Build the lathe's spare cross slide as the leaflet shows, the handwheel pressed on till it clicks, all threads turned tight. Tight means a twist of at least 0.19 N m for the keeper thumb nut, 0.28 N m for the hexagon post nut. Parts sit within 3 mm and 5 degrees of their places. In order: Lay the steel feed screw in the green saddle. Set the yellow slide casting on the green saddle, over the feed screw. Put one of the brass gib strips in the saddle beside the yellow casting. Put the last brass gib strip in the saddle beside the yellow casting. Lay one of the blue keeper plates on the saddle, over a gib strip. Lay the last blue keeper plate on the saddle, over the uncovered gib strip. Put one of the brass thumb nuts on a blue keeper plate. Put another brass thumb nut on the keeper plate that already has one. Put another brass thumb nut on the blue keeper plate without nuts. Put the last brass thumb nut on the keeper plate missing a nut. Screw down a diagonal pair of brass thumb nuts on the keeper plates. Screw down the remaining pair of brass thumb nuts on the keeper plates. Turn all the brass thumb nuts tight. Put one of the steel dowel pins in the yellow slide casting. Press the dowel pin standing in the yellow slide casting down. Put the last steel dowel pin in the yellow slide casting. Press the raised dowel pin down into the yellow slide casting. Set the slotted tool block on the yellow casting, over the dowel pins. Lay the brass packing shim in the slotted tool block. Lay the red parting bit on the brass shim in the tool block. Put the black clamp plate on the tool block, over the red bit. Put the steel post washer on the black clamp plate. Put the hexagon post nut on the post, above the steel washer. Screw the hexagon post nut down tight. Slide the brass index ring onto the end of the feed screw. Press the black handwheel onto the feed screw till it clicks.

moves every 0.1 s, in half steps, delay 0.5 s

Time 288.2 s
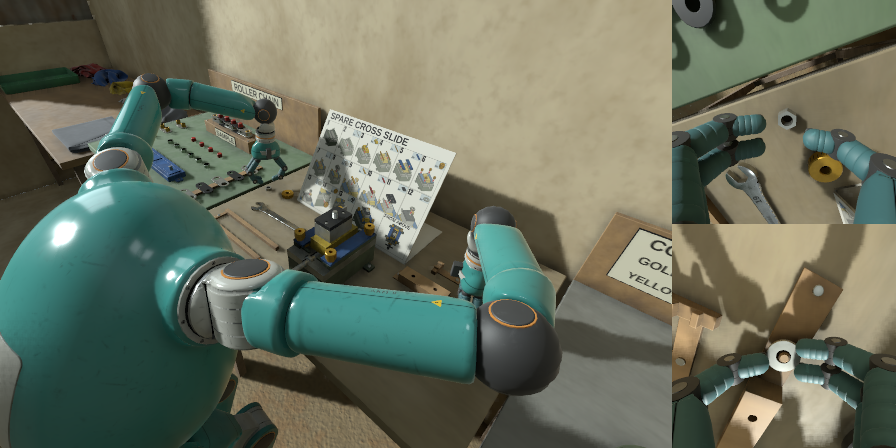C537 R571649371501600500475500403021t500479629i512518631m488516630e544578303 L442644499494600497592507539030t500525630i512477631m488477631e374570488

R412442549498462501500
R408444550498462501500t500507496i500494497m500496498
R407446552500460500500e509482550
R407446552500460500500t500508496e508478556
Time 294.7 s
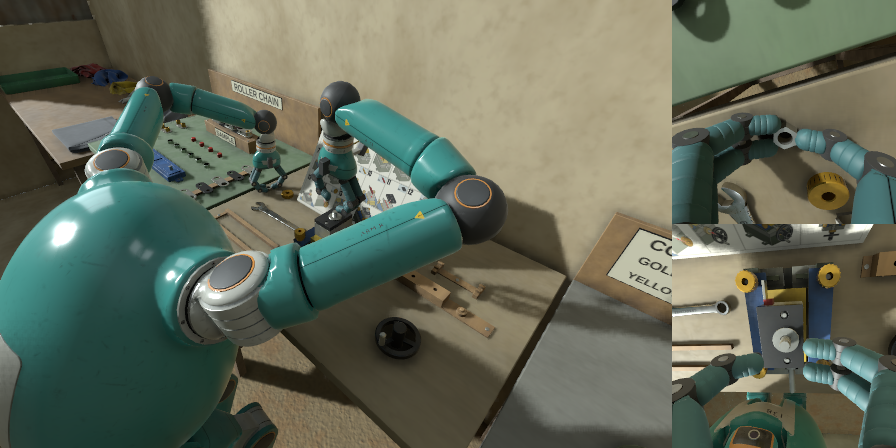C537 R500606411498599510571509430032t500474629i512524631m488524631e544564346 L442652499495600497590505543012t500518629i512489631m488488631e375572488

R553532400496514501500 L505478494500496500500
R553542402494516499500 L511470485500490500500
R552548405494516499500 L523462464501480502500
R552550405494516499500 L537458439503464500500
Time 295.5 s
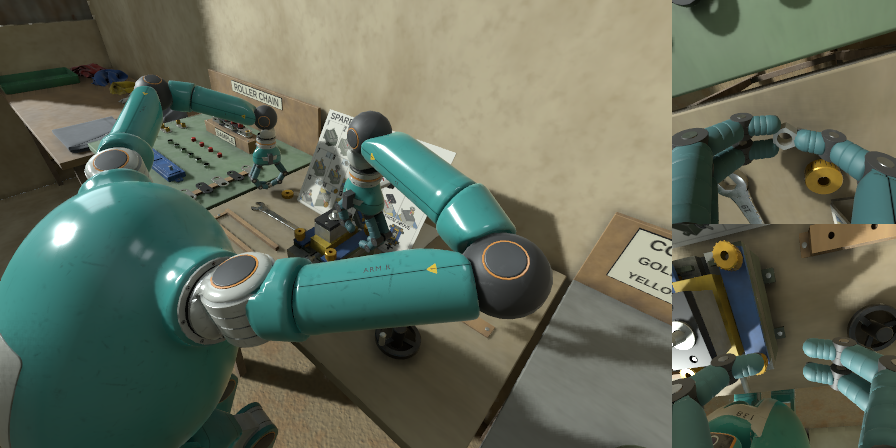C537 R513612388499600507563507422032t500474629i512524631m488524631e545567315 L443648498495600497589506545011t500517628i512489630m488489631e375571488

R526524451497508500500 L556454407502444499500
R512510479 L556454407502446499500
L558452409502446499500
L558452409502444499500e570454457
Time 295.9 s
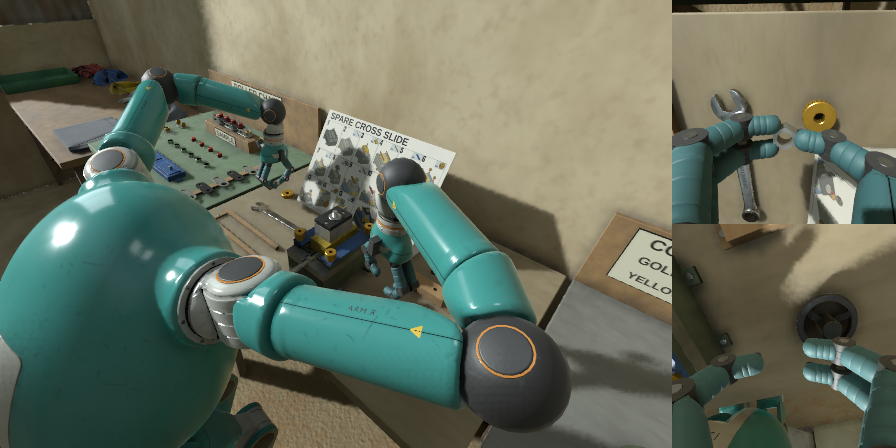C537 R526625365500600503552503415032t500474629i512524631m488524631e535569289 L453637481496600498569505572011t500517628i512489630m488489631e383565487

L556452407502444499500
R500500500 L556452407502444499500
L556452410500446497500
L558452409500446497500
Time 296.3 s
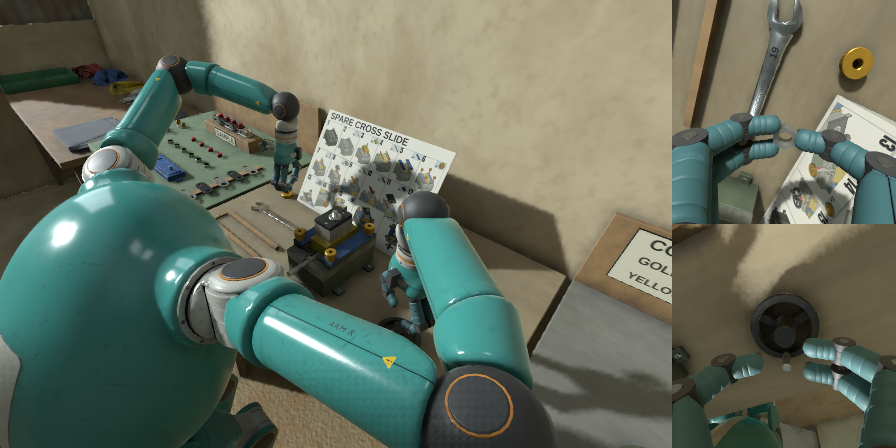C537 R532630353500600501547501411032t500474629i512524631m488524631e527568279 L466627461497600498534502594011t500517628i512489630m488489631e398557482

L556454407500444497500
L557460405502444499500e558464416
L551482416502452499500e551474421
L542508432500460497500
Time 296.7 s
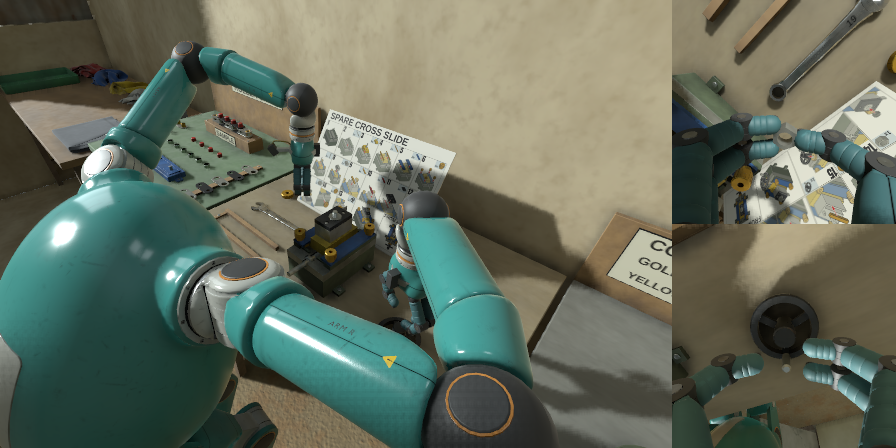C537 R532630353500600501547500412032t500474629i512524631m488524631e527568279 L479616440498600499492501600011t500517628i512489630m488489631e414547471

L527520458499474498500
L511512485499490498500
L500502497499498498500
L498500501
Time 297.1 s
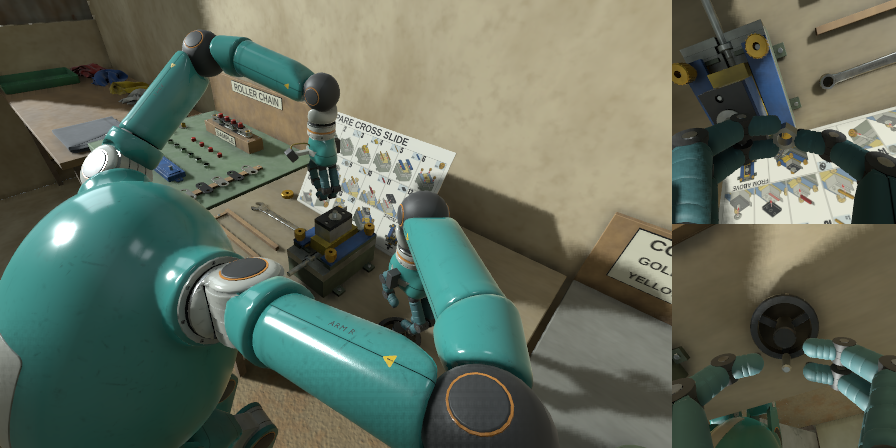C537 R532630354501600501547500412032t500474629i512524631m488524631e527568279 L492606420499600499452500588011t500517628i512489630m488489631e428539455

hold
L501502502496500498500
L501506502491500494500
L500508500490500493500
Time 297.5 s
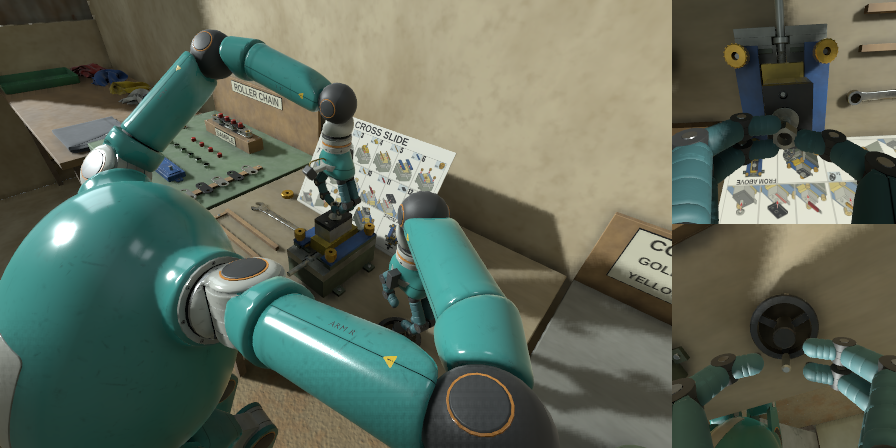C537 R532630353500600501547500411032t500474629i512524631m488524631e527568279 L499608410500600500436500577011t500517628i512489630m488489631e435538446

L500510500493500493500
L501510502495500496500
L501510502
L500510500
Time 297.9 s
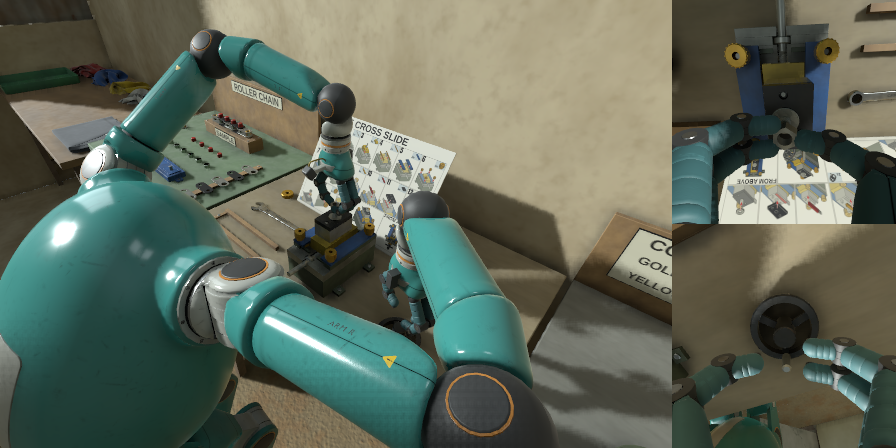C537 R532630353500600501547500411032t500474629i512524631m488524631e527568279 L499608410501600498435502576011t500517628i512489630m488489631e434538447

L500510500
L500510500
L500510500
L500508500
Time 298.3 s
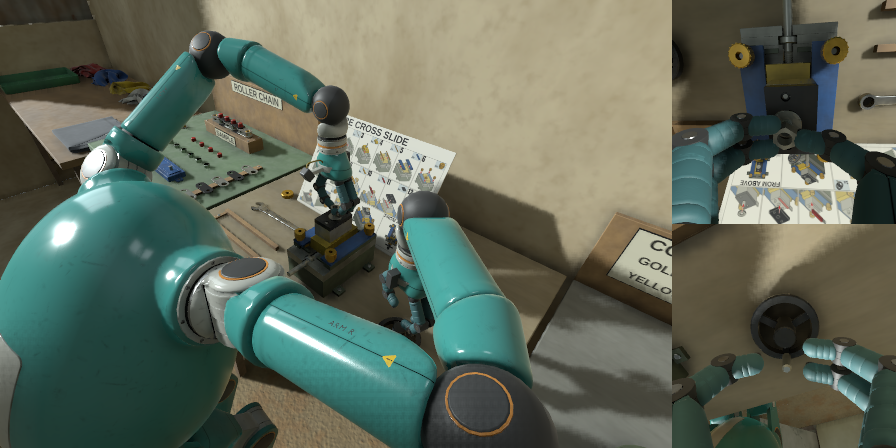C537 R532630354500600501547500411032t500474629i512524631m488524631e527568279 L499610410506600492435510576011t500517628i512489630m488489631e432539451

L500500500
hold
hold
hold
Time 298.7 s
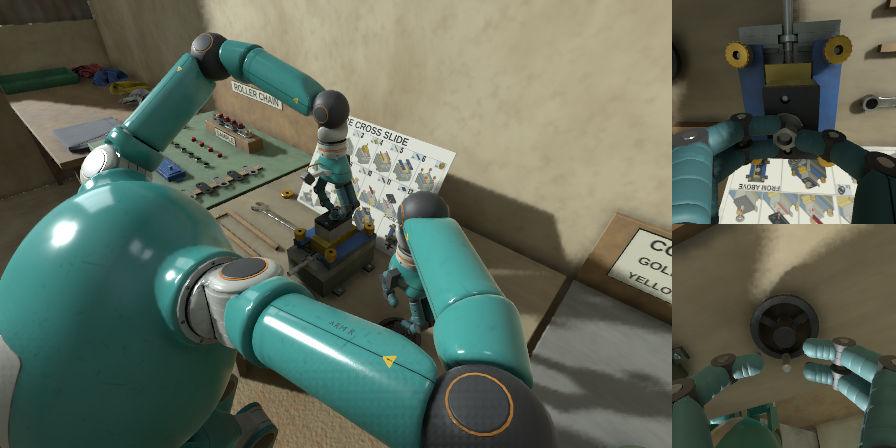C537 R532630353500600501547500411032t500474629i512524631m488524631e527568279 L499612410506600492435510576010t500517628i512489630m488489631e433540451

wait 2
L500500500500546500500
L500500500500592500500
L500502500499608498500
L500502500499608498500
L500502500502610499500
L499502498502608499500
